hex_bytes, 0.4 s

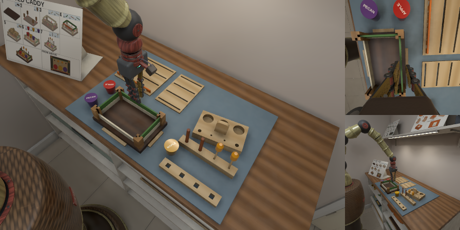R -111 590 544, 1 100 0, 59 -1 81, 18. Base. Camera 695, 2 79 61, 100 -3 0

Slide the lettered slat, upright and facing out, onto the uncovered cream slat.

B71ABC81E7FE815802D73800800800
